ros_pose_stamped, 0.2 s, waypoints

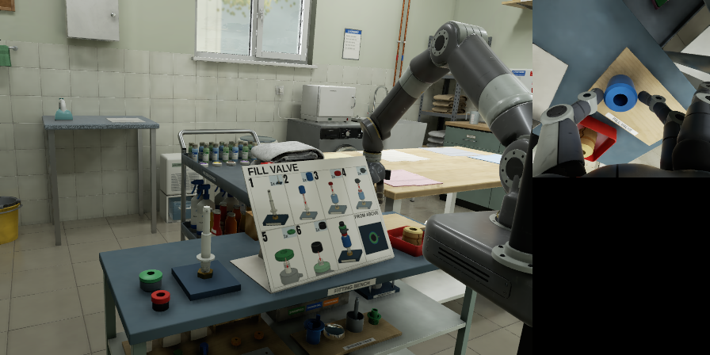R 691 -47 835, 0 0 -100, 76 -65 0, 59, tips 0 -42 176, 30 123 158, 0 40 178, -30 125 157. Camera -482 702 1259, 92 -31 -23, -31 -95 5
pose: {position: {x: 0.6906, y: -0.0468, z: 0.8347}, orientation: {x: -0.907, y: -0.421, z: 0.000, w: 0.000}}
gripper: {position: 0.0592}
thumb: {thumb_x: 0.0000, thumb_y: -0.0424, thumb_z: 0.1761}
index: {index_x: 0.0303, index_y: 0.1234, index_z: 0.1582}
middle: {middle_x: 0.0000, middle_y: 0.0401, middle_z: 0.1785}
ring: {ring_x: -0.0303, ring_y: 0.1245, ring_z: 0.1569}

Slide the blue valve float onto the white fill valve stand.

pose: {position: {x: 0.6907, y: -0.0467, z: 0.8346}, orientation: {x: -0.907, y: -0.421, z: -0.001, w: 0.000}}
gripper: {position: 0.0499}
thumb: {thumb_x: 0.0000, thumb_y: -0.0374, thumb_z: 0.1761}
index: {index_x: 0.0303, index_y: 0.1247, index_z: 0.1569}
middle: {middle_x: 0.0000, middle_y: 0.0341, middle_z: 0.1785}
ring: {ring_x: -0.0303, ring_y: 0.1251, ring_z: 0.1573}
